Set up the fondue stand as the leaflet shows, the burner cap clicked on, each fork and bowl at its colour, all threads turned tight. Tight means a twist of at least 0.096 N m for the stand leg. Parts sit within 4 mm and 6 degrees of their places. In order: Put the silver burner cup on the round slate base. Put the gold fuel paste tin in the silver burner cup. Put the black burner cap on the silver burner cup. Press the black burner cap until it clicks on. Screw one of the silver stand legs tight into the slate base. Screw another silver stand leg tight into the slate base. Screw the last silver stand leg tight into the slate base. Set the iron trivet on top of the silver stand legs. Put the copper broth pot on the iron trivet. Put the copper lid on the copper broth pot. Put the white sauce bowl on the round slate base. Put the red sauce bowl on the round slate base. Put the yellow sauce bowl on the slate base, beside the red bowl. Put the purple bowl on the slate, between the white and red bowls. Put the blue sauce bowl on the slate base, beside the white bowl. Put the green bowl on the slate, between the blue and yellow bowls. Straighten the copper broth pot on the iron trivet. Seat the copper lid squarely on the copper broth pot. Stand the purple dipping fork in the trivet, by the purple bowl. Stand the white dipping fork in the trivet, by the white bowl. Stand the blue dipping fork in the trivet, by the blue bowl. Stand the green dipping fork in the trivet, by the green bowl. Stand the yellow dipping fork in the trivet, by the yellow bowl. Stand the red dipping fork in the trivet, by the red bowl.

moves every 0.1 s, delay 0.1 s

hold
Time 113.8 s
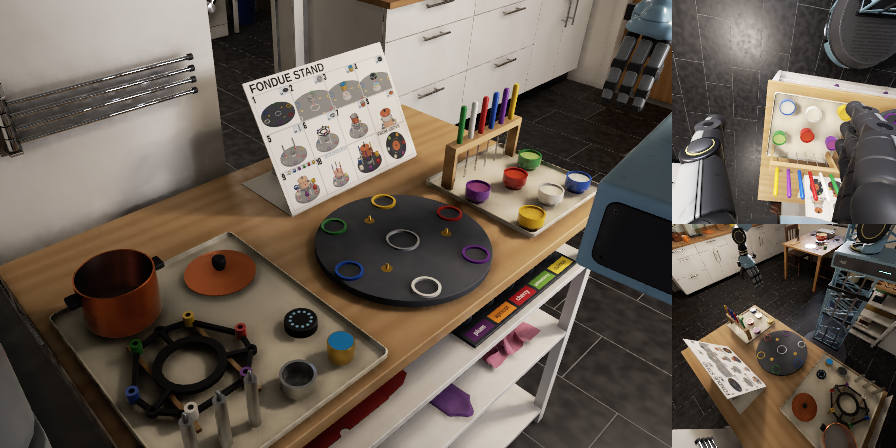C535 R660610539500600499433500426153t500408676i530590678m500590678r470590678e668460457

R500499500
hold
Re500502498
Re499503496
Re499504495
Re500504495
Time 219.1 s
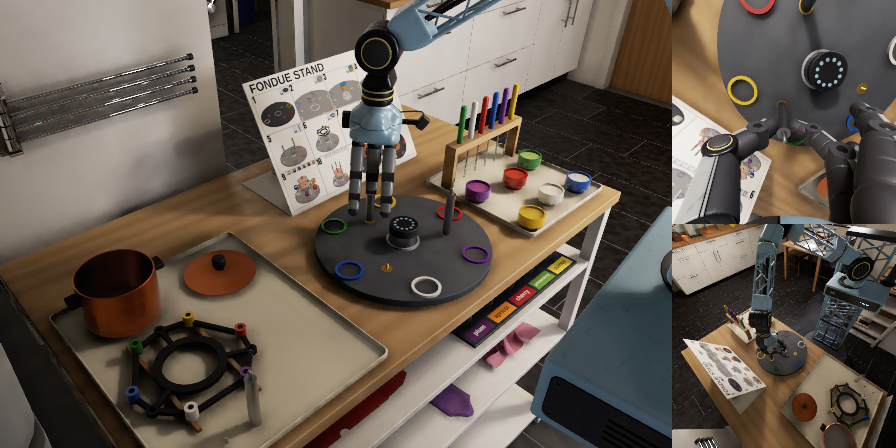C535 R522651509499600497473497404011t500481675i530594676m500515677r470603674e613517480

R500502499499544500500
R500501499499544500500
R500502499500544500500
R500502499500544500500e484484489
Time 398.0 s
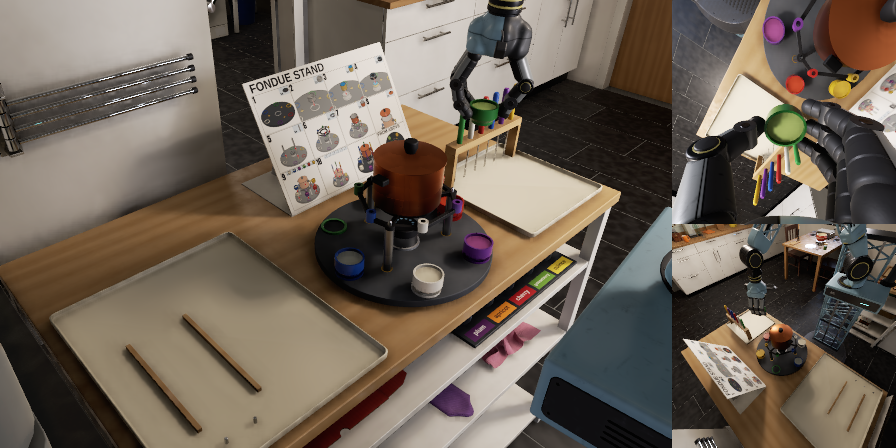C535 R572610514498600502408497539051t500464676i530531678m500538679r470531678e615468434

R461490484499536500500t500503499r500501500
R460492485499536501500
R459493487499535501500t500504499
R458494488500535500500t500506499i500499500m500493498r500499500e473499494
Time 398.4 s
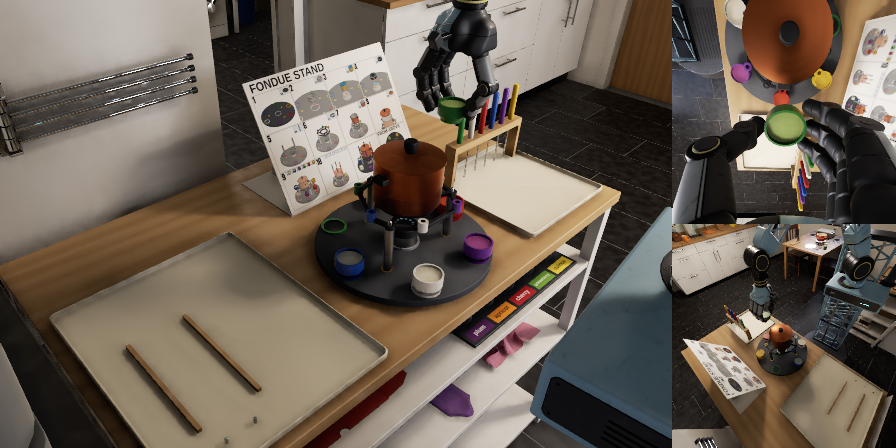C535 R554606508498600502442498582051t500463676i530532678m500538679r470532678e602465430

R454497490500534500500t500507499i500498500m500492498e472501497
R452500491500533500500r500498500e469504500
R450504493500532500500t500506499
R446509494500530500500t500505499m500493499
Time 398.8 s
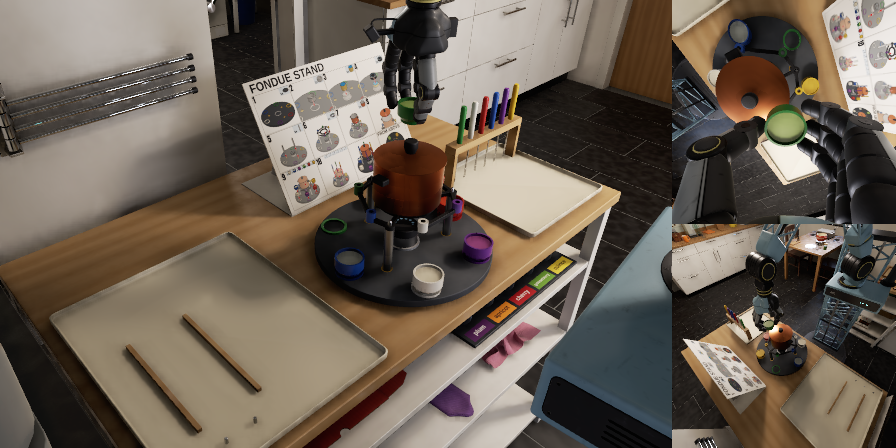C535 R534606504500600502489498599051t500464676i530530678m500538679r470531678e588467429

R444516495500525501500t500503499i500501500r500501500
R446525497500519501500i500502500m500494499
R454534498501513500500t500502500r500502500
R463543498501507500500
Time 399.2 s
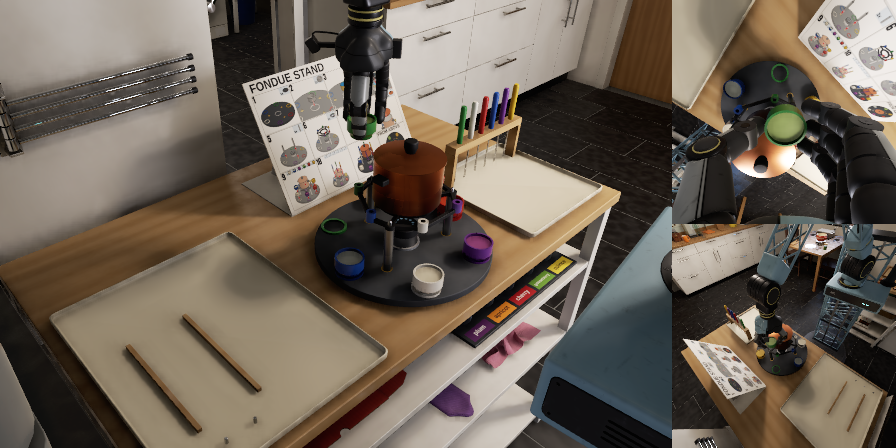C535 R511617503501600502520498598051t500464676i530532678m500538679r470531678e570476435

R473551498501503501500t500504499i500499500m500492499r500500499e472529522
R486556499t500506499r500499500
R495556500500500501500
R499552500
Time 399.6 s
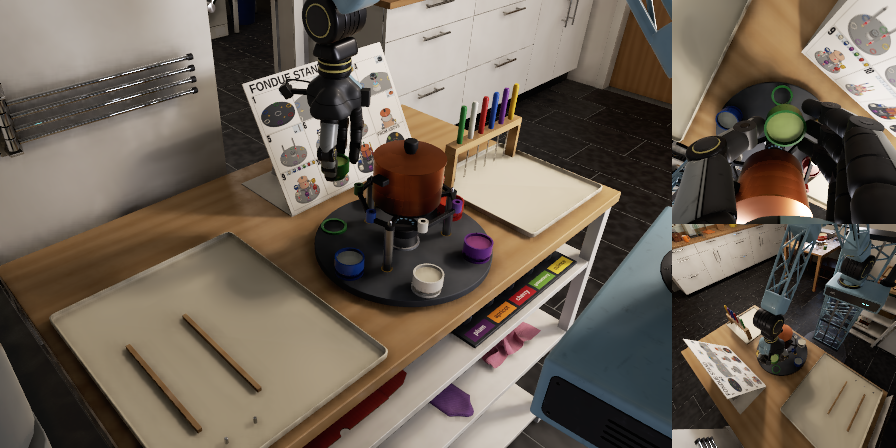C535 R502640503501600502523498597051t500464676i530531678m500538679r470531678e559489445

R501543500t500505499m500493499
R502530500t500504499i500501500
R501517499t500503499m500494498r500501500
R500509499
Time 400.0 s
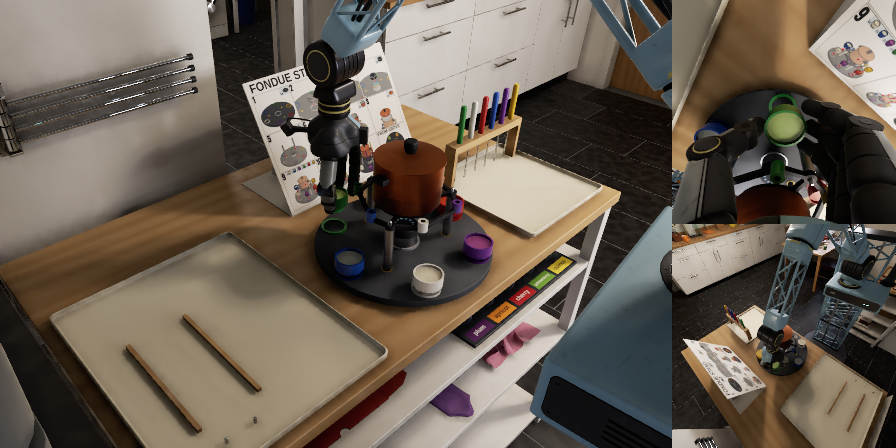C535 R502655503501600502523498597051t500464676i530531678m500538679r470531678e554497450

R500504500t500502499i500501500m500494499
Rt500504499m500494499
R501500500t500507499i500499500m500493499r500499500
Rt500509498i500498499m500492498r500498499
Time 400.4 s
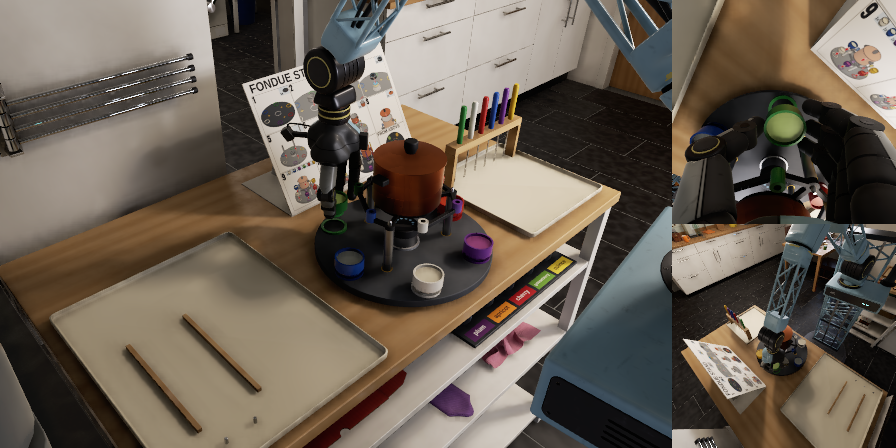C535 R502656503500600502523498597051t500463676i530532678m500538678r470532678e554498450

hold
Rt500507499m500492499r500499500
Rt500506499
Rt500505499i500500501
Rt500504499i500501501m500492499
R500504499t500503499r500501500
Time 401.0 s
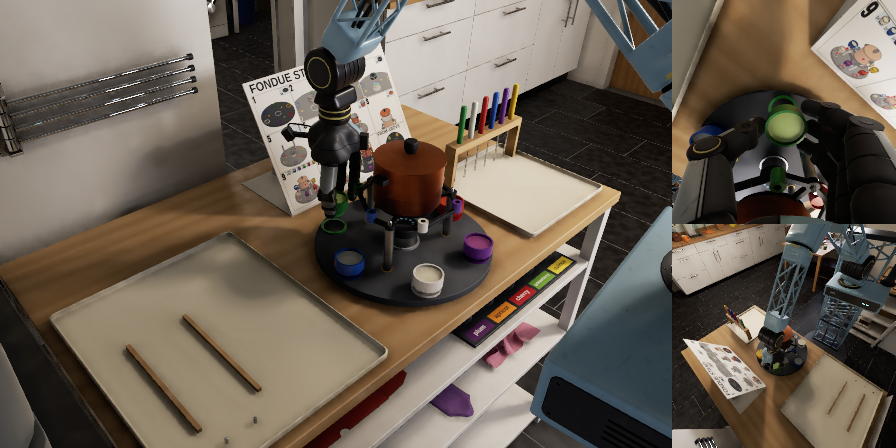C535 R503656503500600502523498597051t500465676i530530677m500539679r470530677e554498450

R500513497501500499500t500502499i500501500
R500520496t500502500i500501500m500493499
R500521498
R501516500t500505499m500492498e495511506
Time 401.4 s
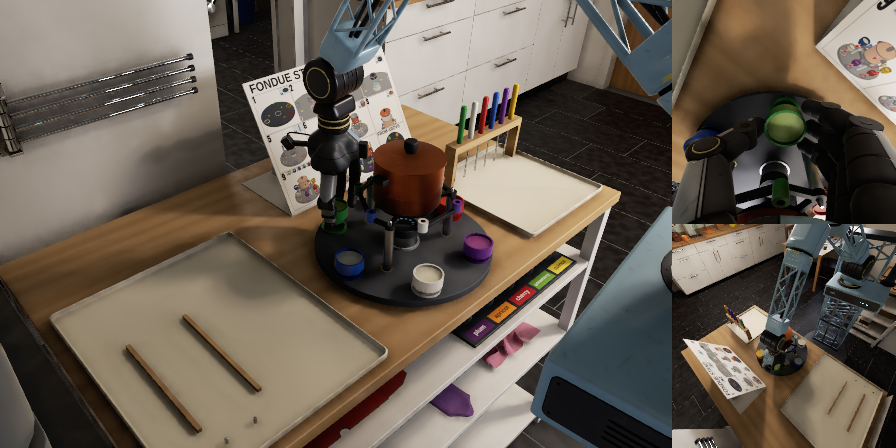C535 R502662502501600503523497597051t500463676i530531678m500538679r470531678e550502451

R501510500t500506499i500499500e498507505
R500506499m500493499e499504502
Re499503501
hold
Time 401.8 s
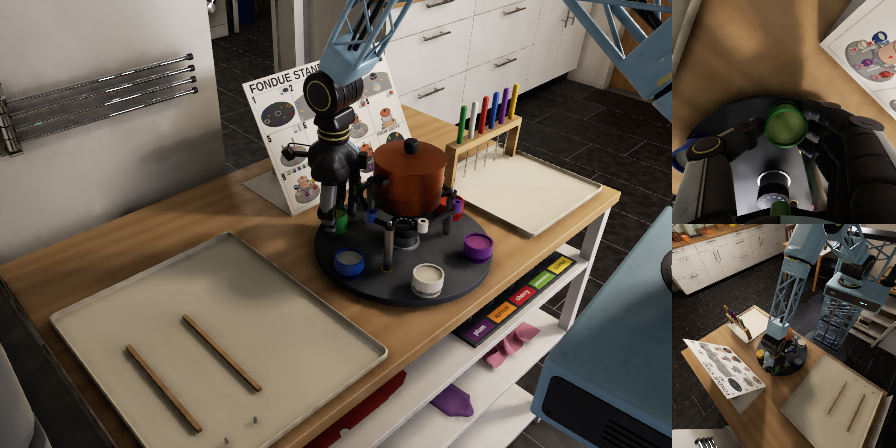C535 R503666502501600503523496597051t500464676i530531678m500538678r470531678e550504452

hold
Rt500504499i500501500
Rt500503499
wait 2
R500495499t500504499i500499500m500491498
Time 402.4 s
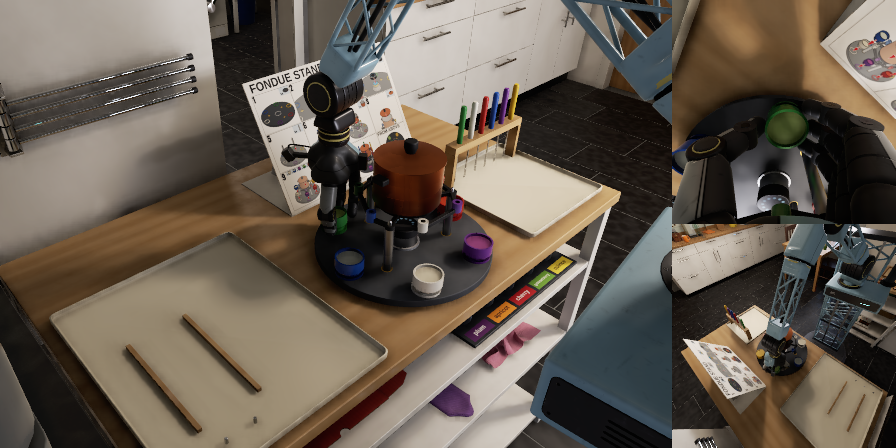C535 R503666502501600503523496597051t500464676i530531678m500538679r470531678e550504452

R500489499t500506499r500499500
R500487499
R500489500
R500494500
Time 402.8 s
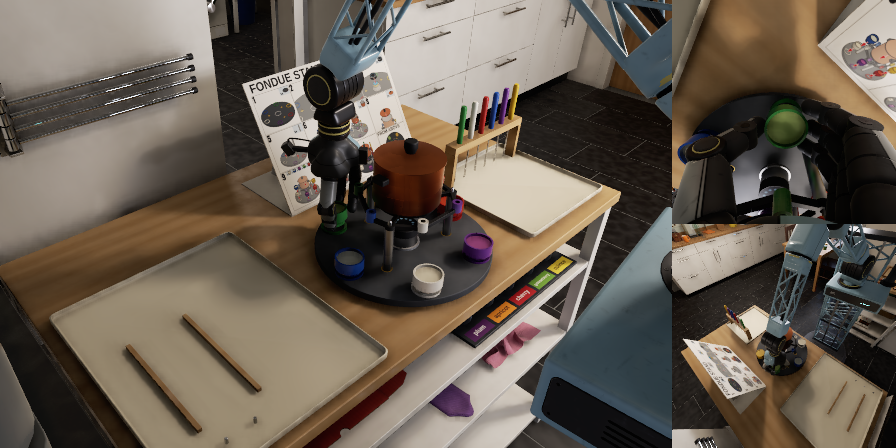C535 R503662502501600503523496597051t500464676i530531678m500538678r470531678e551501451

R500496500m500492499
Rt500505499
hold
Rm500492499
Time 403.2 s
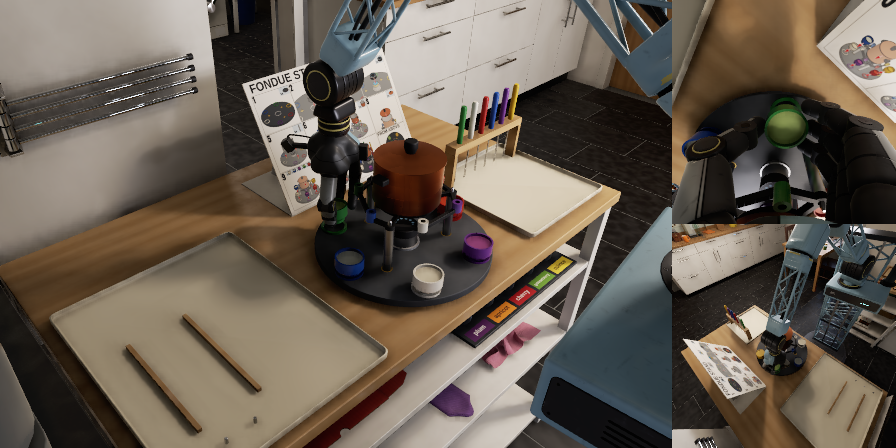C535 R503661502501600503523497597051t500464676i530531678m500538679r470531678e551500450

Rt500504499
Ri500501500r500501500
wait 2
R502506500503500503500t500505499
R503512499506500505500t500506499i500499500m500491498r500499500
R502513499506500505500
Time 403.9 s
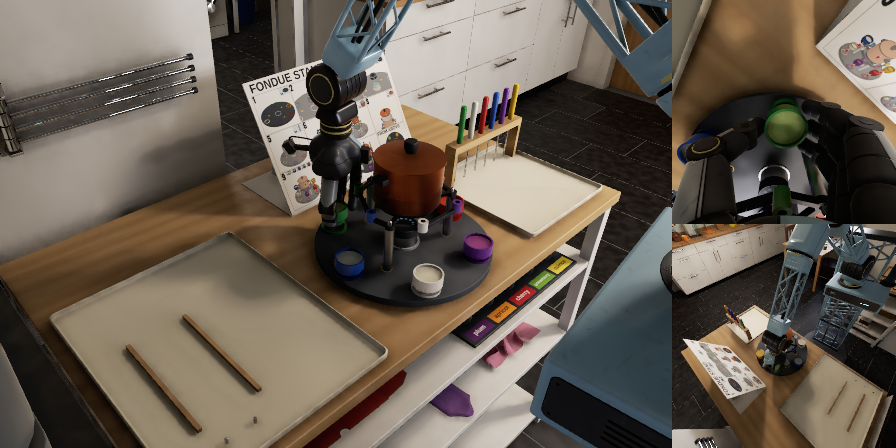C535 R503664502498600507523493597051t500464676i530531678m500538679r470531678e551500450

R501511499504500503500
R502508500m500492499
R501506500
hold
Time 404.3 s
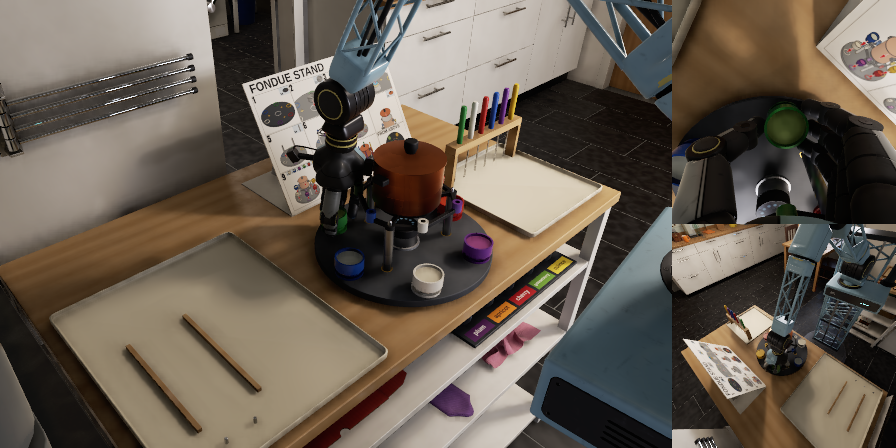C535 R503667502495599511523490597051t500464676i530530678m500538679r470530678e549501450

R501503500t500504499m500493499r500501500
Ri500501500
hold
hold
Rm500491498
Rt500506499i500499500r500499500
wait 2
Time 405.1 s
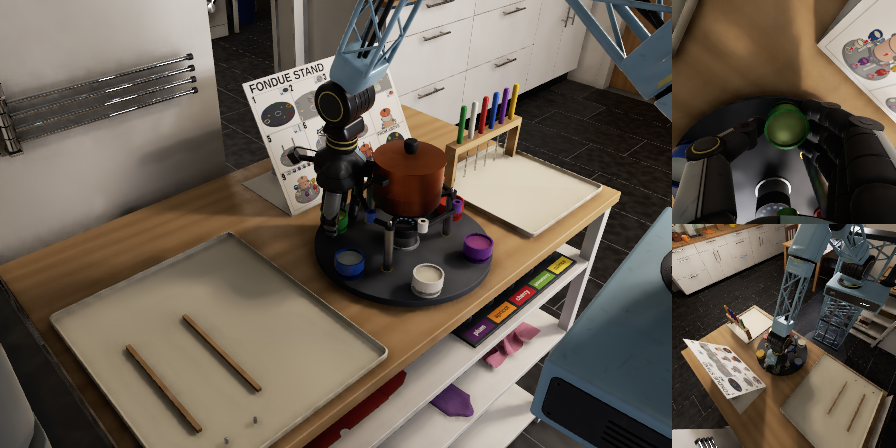C535 R503668502495599511523490597051t500464676i530531678m500538678r470531678e549502450

R500495500
R500489500
R500487500
R500490500t500505500m500492499
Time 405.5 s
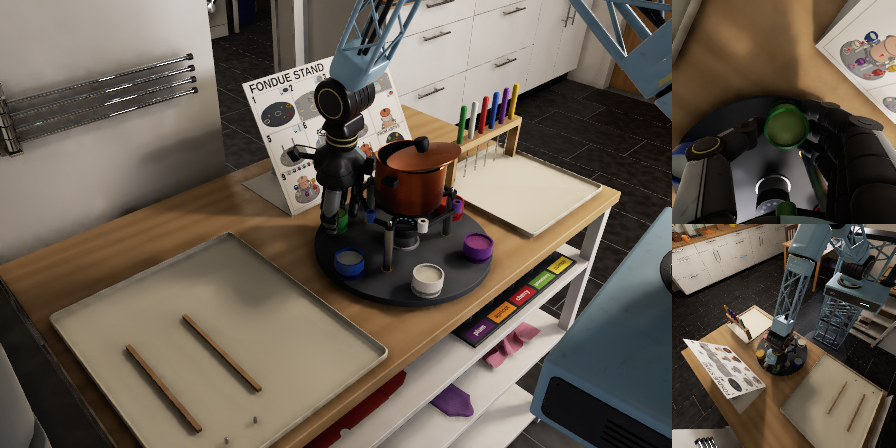C535 R503665502495599511523490597051t500464676i530530678m500538678r470530678e550499449

R500493500
Ri500501500
R501498500t500504499m500493499r500501500
R500499500t500503499
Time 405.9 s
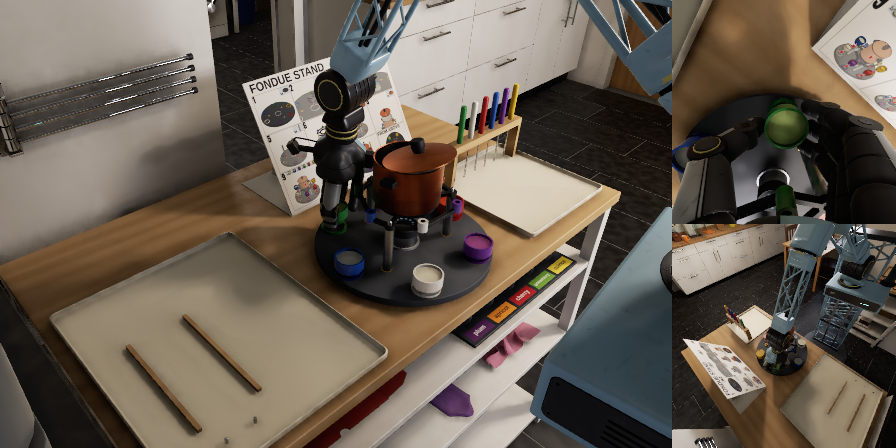C535 R503662502495599511523490597051t500464676i530531678m500538679r470530678e551498448

Ri500501500m500494499r500502500
Rt500502499i500501500
Rt500503499
Rt500505499m500493499r500499500
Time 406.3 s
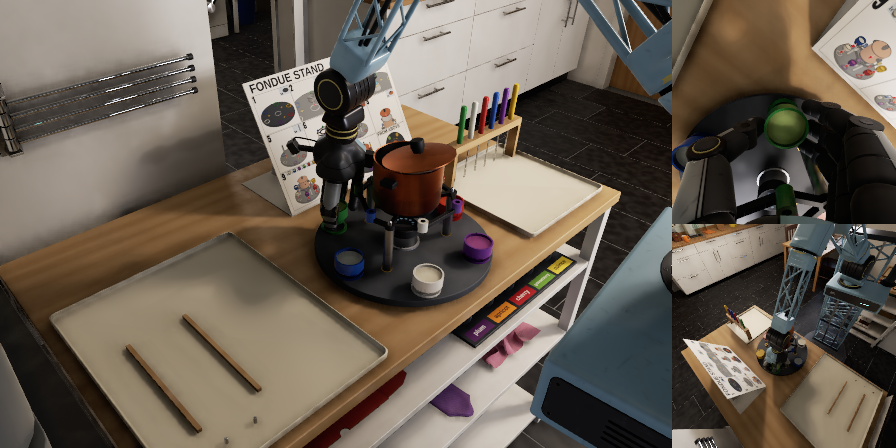C535 R503662502495599511523490597052t500463676i530532678m500538679r470532678e551498448

Rt500507499i500499500m500492499r500498500
Rt500508499i500498500
R501500500500500501500
R501505500500500502500t500506499i500499500
R502510500500500502500t500504499i500501500m500492498r500501500
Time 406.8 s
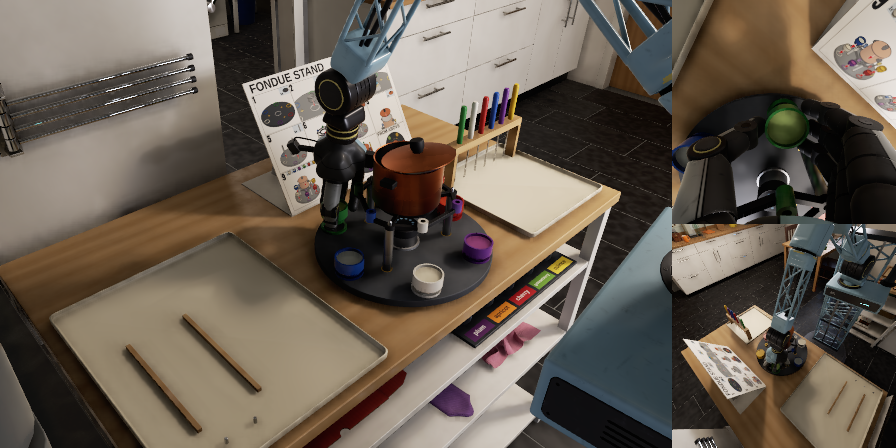C535 R503663502494599511523491597051t500465676i530530678m500538679r470530678e551498449

R501512500500500502500t500502499m500493498
R500510499500500502500i500502500r500502500
R500507499t500502499m500494499
R501506500t500504499m500494499
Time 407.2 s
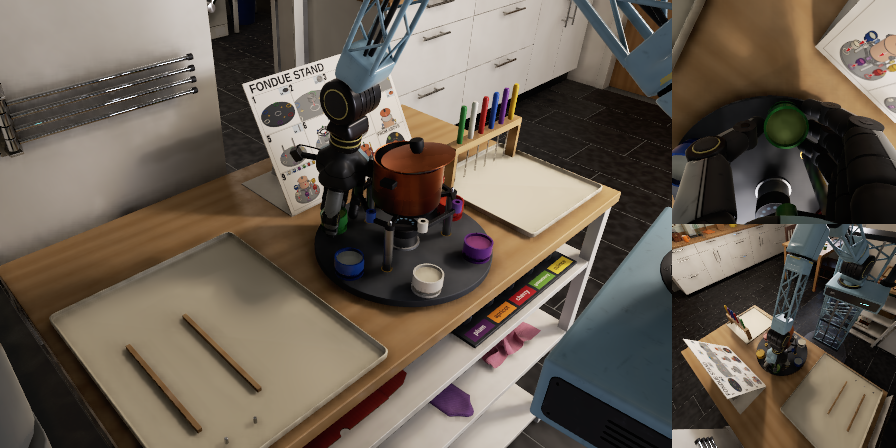C535 R503667502491599511524491597051t500464676i530532678m500538678r470532678e552501451

Rt500506499i500499500m500492499r500499500
Rt500509499i500497500m500491499r500497500
Rt500510498i500497499m500490498
Rt500509498
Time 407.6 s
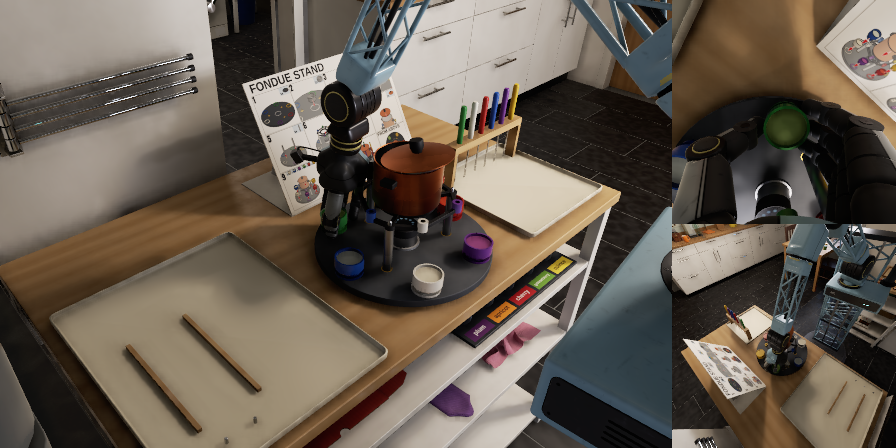C535 R503668502491599511524491597050t500465676i530530677m500538678r470530678e552501452

R501502500t500507499m500491499
Rt500505499i500501500m500492499r500501500
Rt500504499m500493499r500502500
Rt500503499
Rt500503500i500501501
Rm500492499
R501501500t500506499i500499500m500491499r500499500
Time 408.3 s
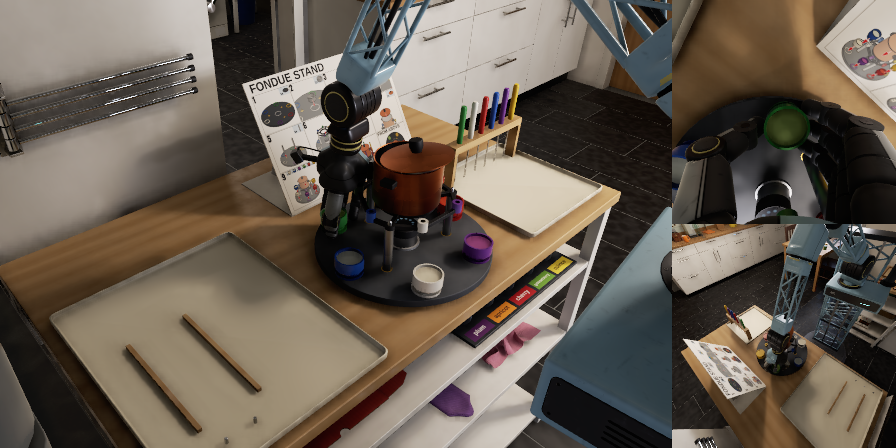C535 R503668502491599511524491597051t500464676i530531678m500538678r470531678e552501452

R501496500
R501490500i500499500m500492499
R500488500t500505499
R499490500i500501500m500493499r500501500e506494499
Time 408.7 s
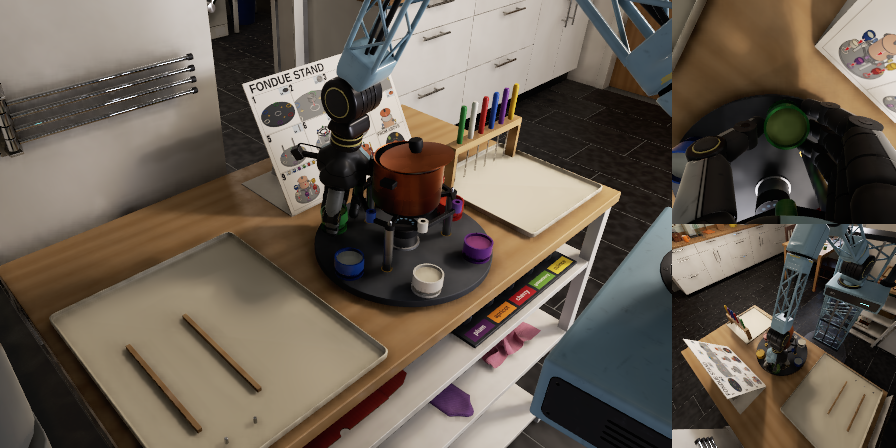C535 R504665502491599511524491597051t500464676i530530678m500538679r470530678e553499450

R499493500t500504499
R501496500t500503499
R501498500i500501500r500501500
R500499500t500504499
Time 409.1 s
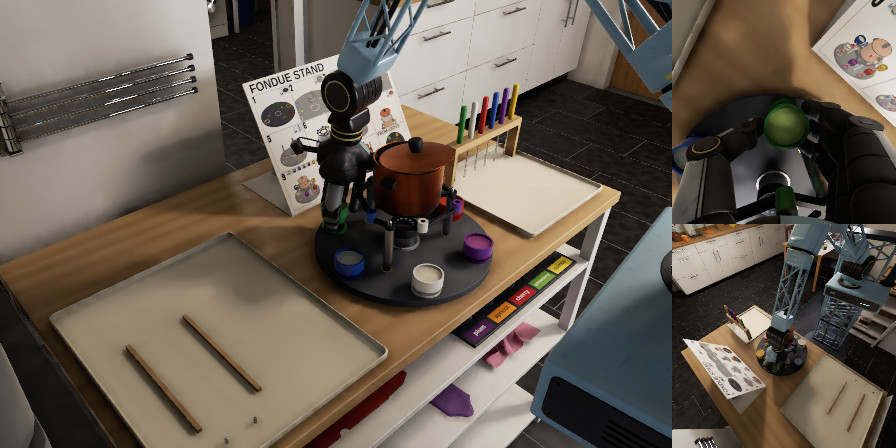C535 R504663502491599511524491597051t500463676i530531678m500538679r470531678e554498450

Rt500506499i500499500m500492498r500499500
Rt500507499
hold
hold
R501505500500500504500t500506499
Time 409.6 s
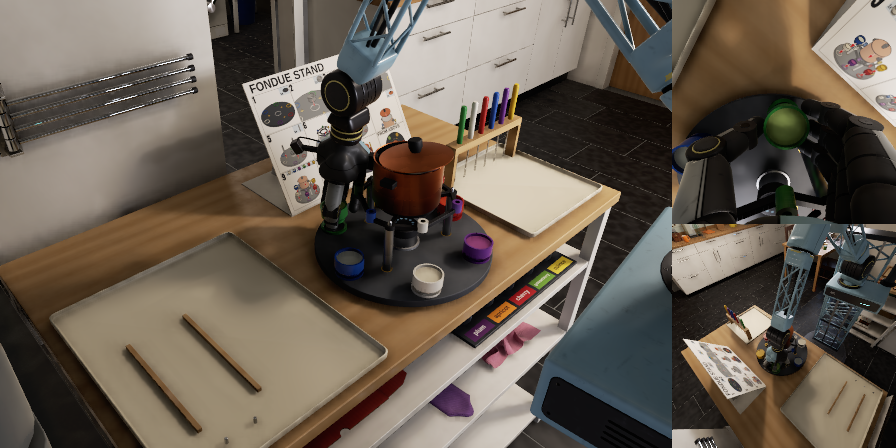C535 R504663502491599511524491597051t500464676i530530678m500538679r470530678e554498450

R501511499500500508500t500504499i500501500m500493499r500501500
R502513500500500508500
R501511500500500505500
R501508499500501503500t500503499
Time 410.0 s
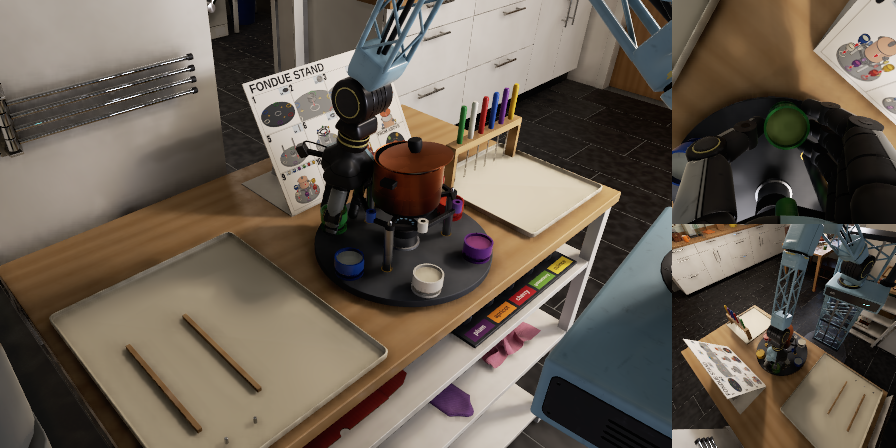C535 R503667502483598511524493597051t500464676i530531678m500538679r470531678e558501455

R502506500t500504499
Rm500492498
R503505499t500506499i500499500m500491498
Rt500507499m500490498r500499500
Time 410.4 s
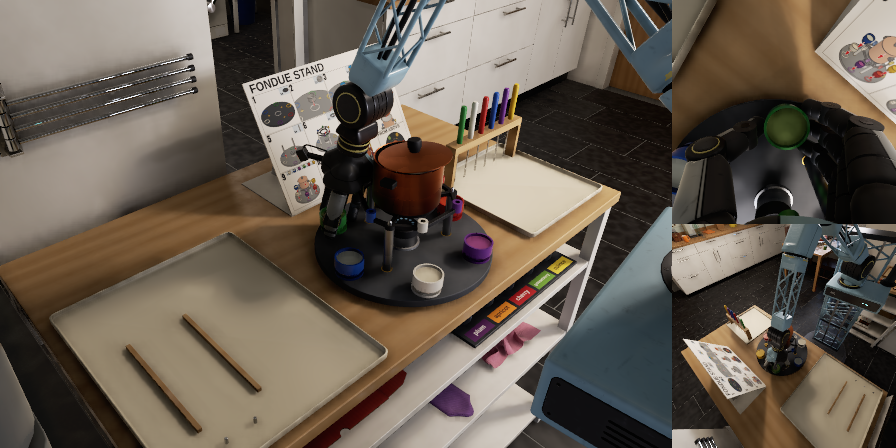C535 R503668502483598511524493597051t500464676i530531678m500538678r470531677e558501455

hold
Ri500499500
Rm500491499
hold
Rt500506499m500492499r500500501
hold
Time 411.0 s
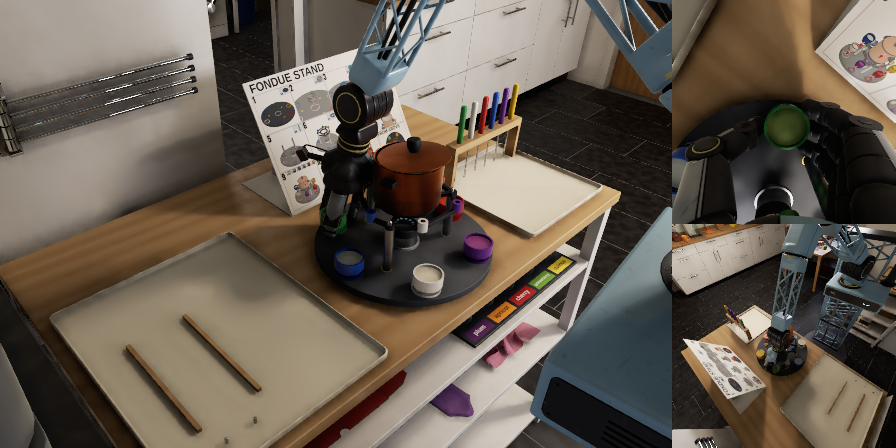C535 R503668502483598511524493597051t500464676i530530678m500538679r470531677e558501455

hold
R503499500
R503493500t500505500i500501500
R503490500r500501500
R503489500t500504500m500493499
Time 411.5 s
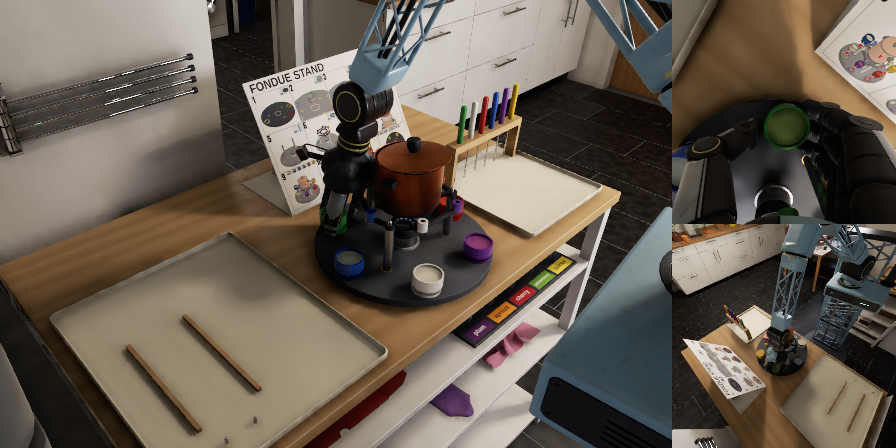C535 R503667501483598511524493597051t500464676i530531678m500538679r470530678e559499455

R503492501t500503499i500501500r500503500
R502495501t500502499i500501500m500494499
R502497500
Ri500501500
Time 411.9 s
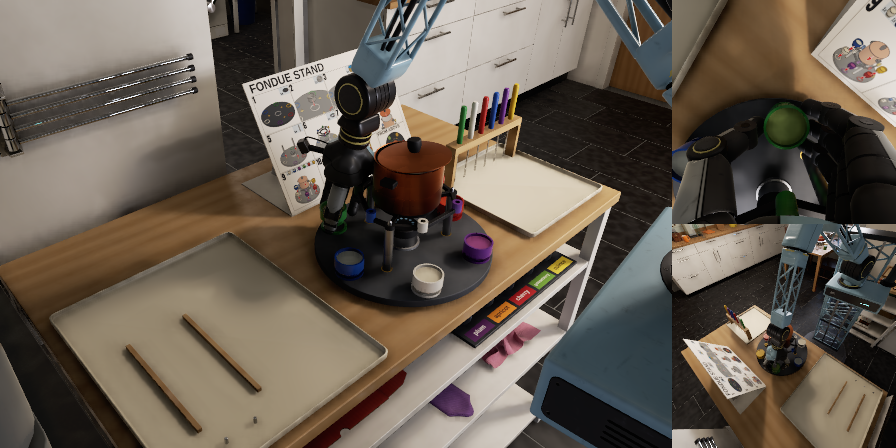C535 R503664502482598511525493597052t500463676i530532678m500538679r470532678e561498454

Rt500505499i500499500m500493499r500499500
Rt500507499m500492499r500498500
hold
hold
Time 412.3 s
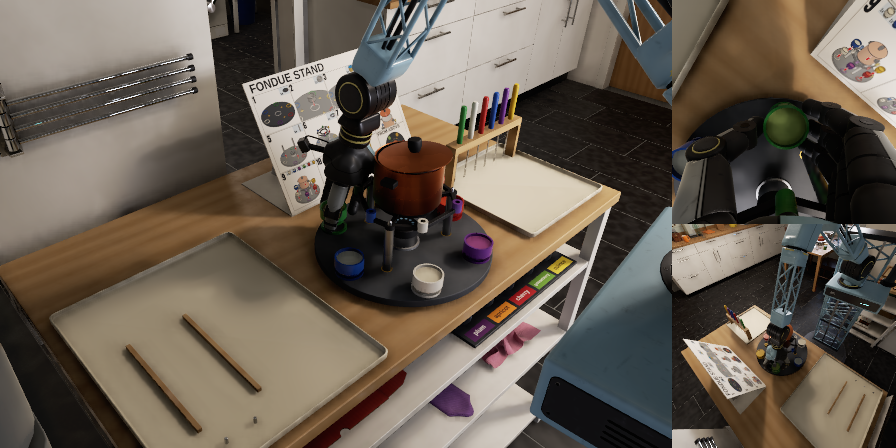C535 R503664502482598511525493597051t500464676i530531678m500538679r470531678e561498455

Rt500505499r500501500
Rt500504499i500501500m500493498
Rt500502499r500502500
R501504498501500502500m500494498
R501509497501500503500i500501500m500494499
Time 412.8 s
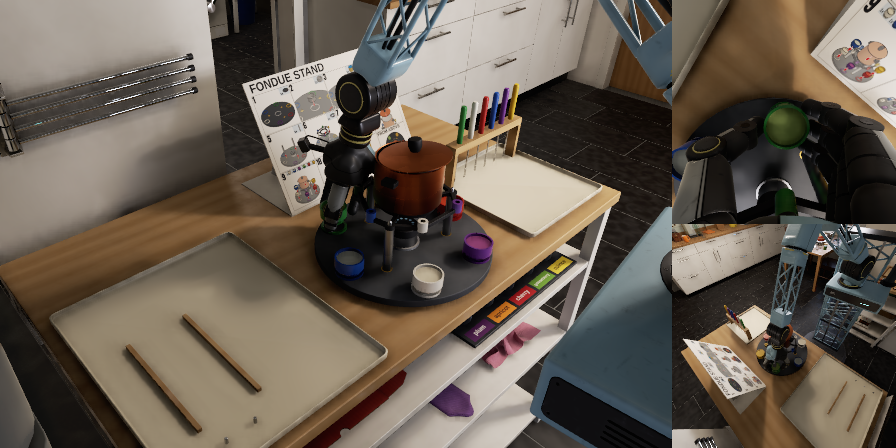C535 R503664502481598512524493597051t500463676i530532678m500537678r470532678e561498455

R501511497t500506499i500499500m500494499r500498500
R502510498500501502500t500509498i500498499m500492499r500496499
R503507500t500510498i500497500m500491499
R503505500r500499500
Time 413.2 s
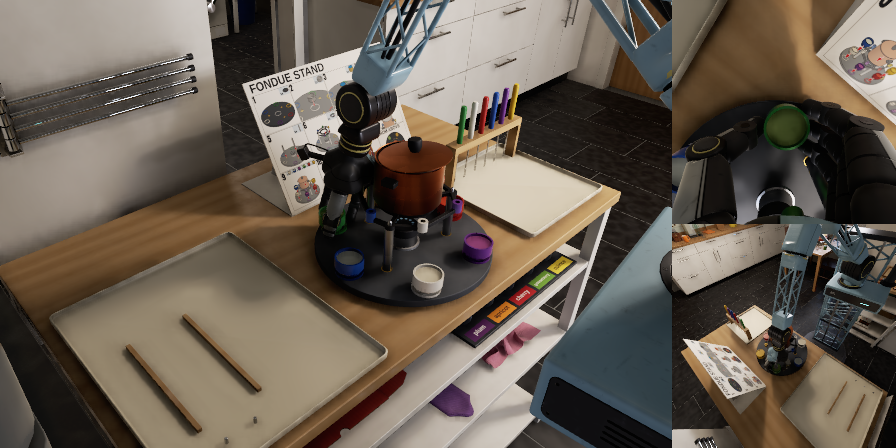C535 R503667501480597512524493597050t500465676i530530677m500538679r470529677e559500456

R503505500t500507499i500499500m500491499
Rt500505500m500492499r500502501
R504504500t500503500i500501500
Rt500502500i500502500m500493499r500503501
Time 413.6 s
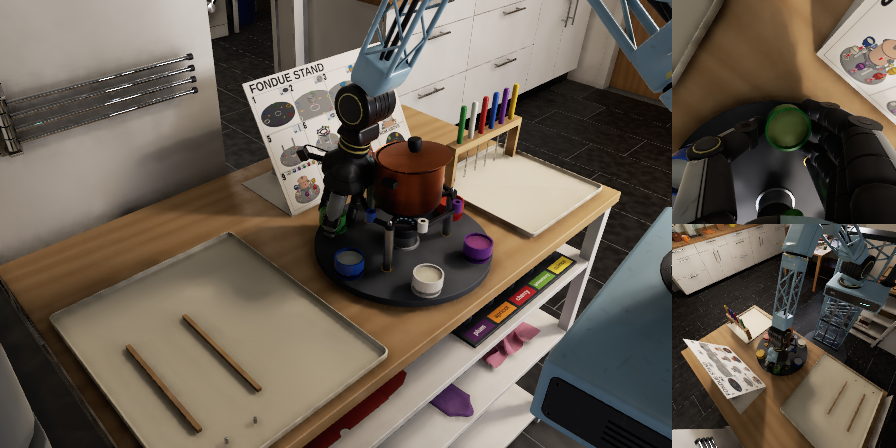C535 R503668501481597512524492597050t500465676i530530678m500538679r470529677e559500455

Rr500504501
Rt500502499i500502500m500494499
Rt500501500
Rr500505501
hold
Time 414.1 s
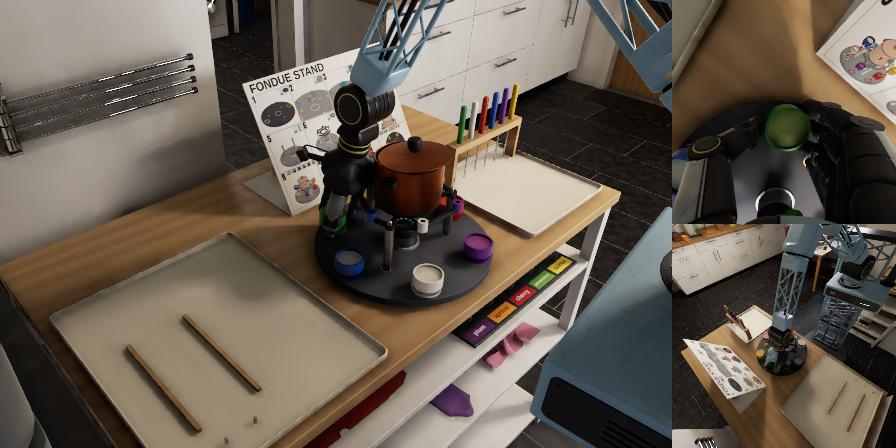C535 R503668501482598512524492597051t500464676i530532678m500538679r470529677e558500455

Rr500504501
R504502500t500502499
R504497500
R504491500
R504489500t500504499i500499500m500493498r500501500
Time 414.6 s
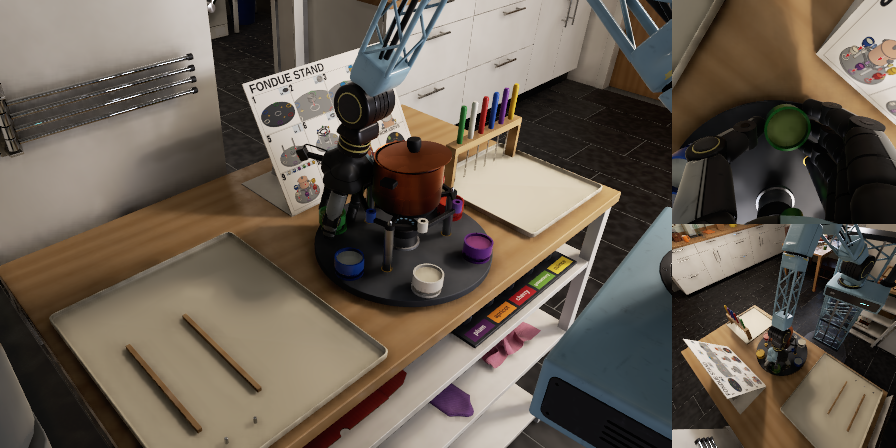C535 R503667501481597512524493597051t500464676i530532678m500538679r470532678e560499455

R503489500t500506499m500492498r500499499
R503493500t500507499i500498500
R503495500
hold
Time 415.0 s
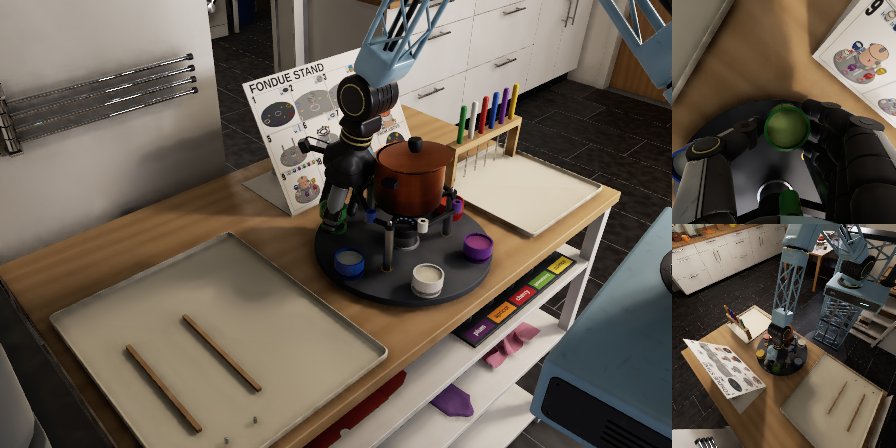C535 R503663501480597512524493597050t500464676i530531678m500538678r470530677e562497454

R502498500t500505499r500501501
Rt500504499m500493499
Ri500501500r500502501
R502499500t500503499
Rt500502500m500494499
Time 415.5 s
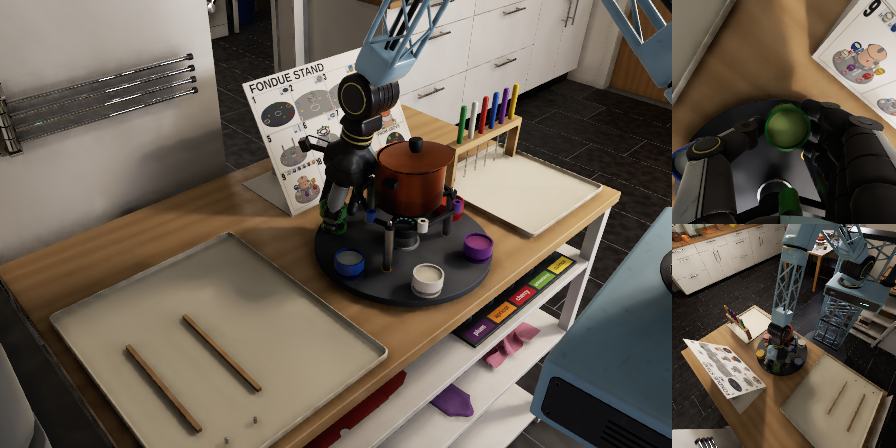C535 R503663501480597512524493597050t500464676i530531678m500538678r470531678e562497455

Ri500501500
hold
R502500500501500501500t500504499m500493499
R502506501504500500500
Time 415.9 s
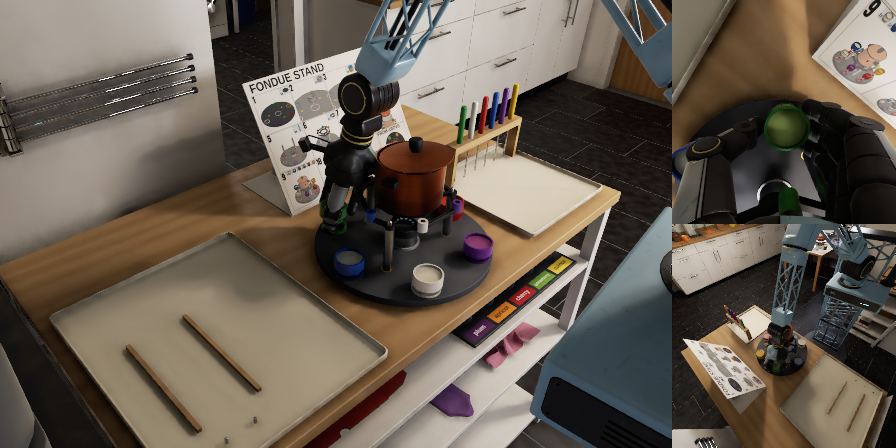C535 R503663501480597512524493597051t500463676i530532678m500538678r470531678e562497454

R501512502506501499500
R501512502505501500500m500494499
R502509502503500501500
R503505501502500501500
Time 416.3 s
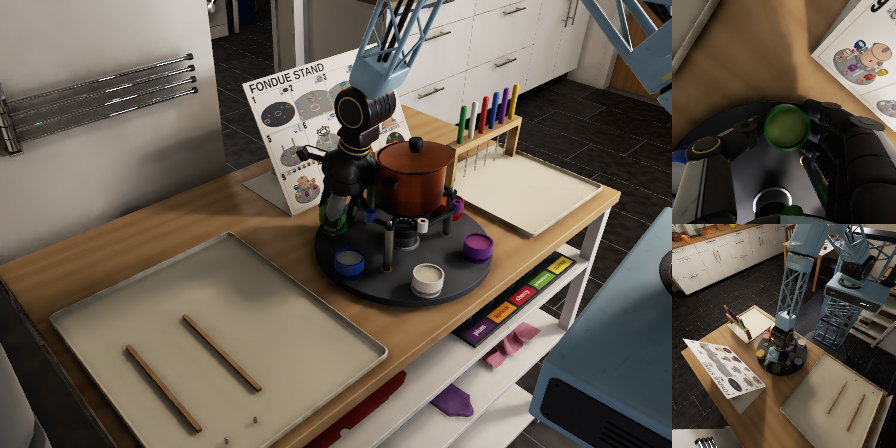C535 R503667502482597518524486596051t500464676i530532678m500538679r470532678e553499451

R503506500501501501500m500493499
R503508501t500505500i500499500r500499500
R503509501t500506499m500492498r500498499
R503510501t500507499i500498500m500492499
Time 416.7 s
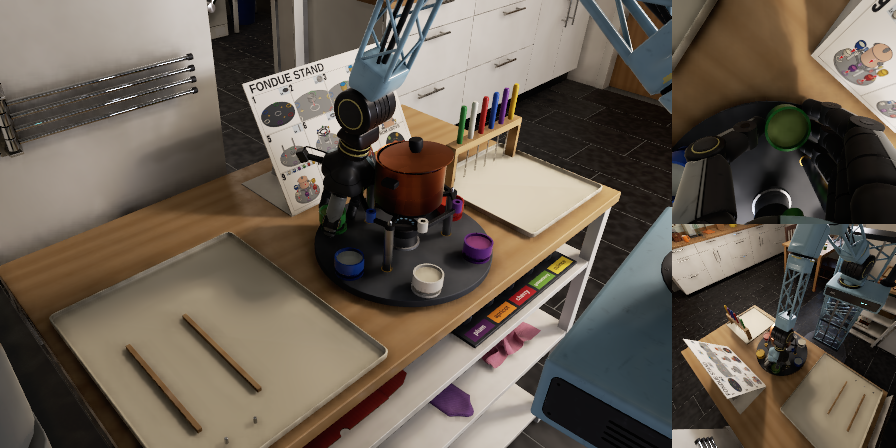C535 R503668502482597518524486596050t500465675i530531678m500538679r470532678e553499451

hold
hold
hold
hold
hold
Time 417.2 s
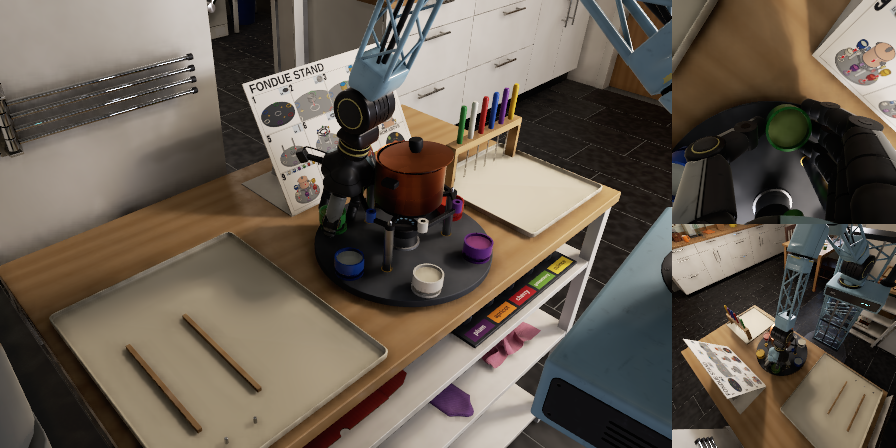C535 R503668502482597517524487596050t500465675i530530678m500538679r470530677e554500452

hold
R503505501501501500500t500503500m500496499
R502501500t500499500m500499500
R502500500501500500500i500501500m500501500r500501500
Rt500499500
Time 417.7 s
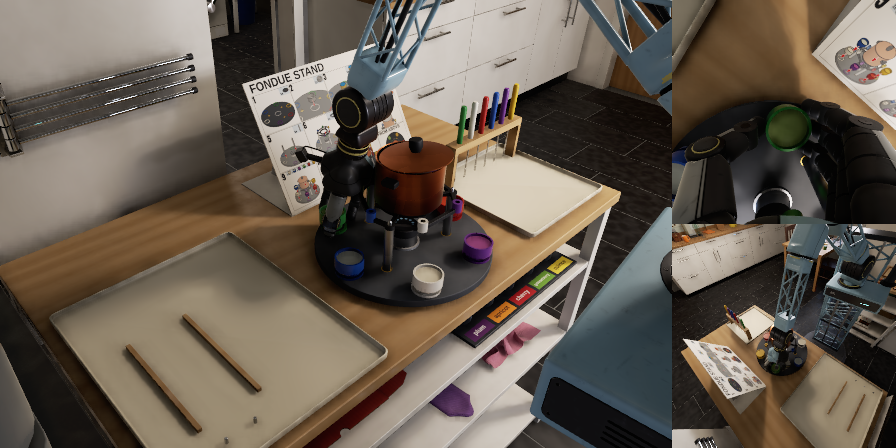C535 R503668502483597517524488596051t500465675i530530678m500539679r470530677e553500451

Rt500499500i500502500m500501500r500502500
R501500500500500499500t500498500i500502500m500501500r500503500
R501497501495501494500t500494500i500506500m500505500r500507500
R500493503490501488500t500488500i500511500m500508499r500514500e499507506
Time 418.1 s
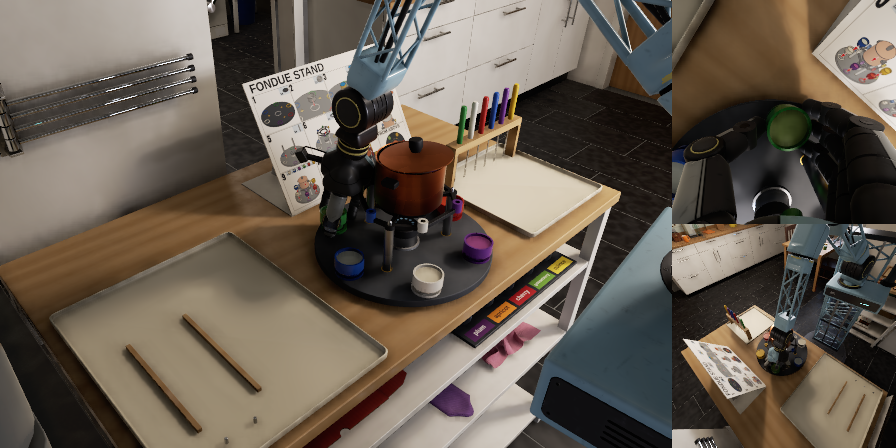C535 R503668502485598515523488596054t500463675i530532678m500541679r470532677e553500451

R498487503490500488500t500485500i500514500m500510499r500515500
R498482502493500492500t500489501m500506499
R499481500497500495500t500495501m500502500r500505501
R500483500499500498500i500503500m500498500
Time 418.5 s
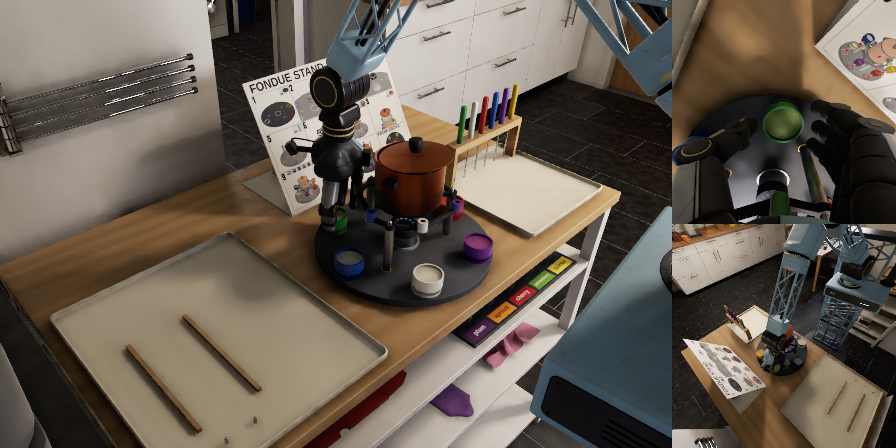C535 R503661502499600503523497597076t500450675i530546678m500550678r470547677e553500451

R500489500
R500493501
R500497500
hold
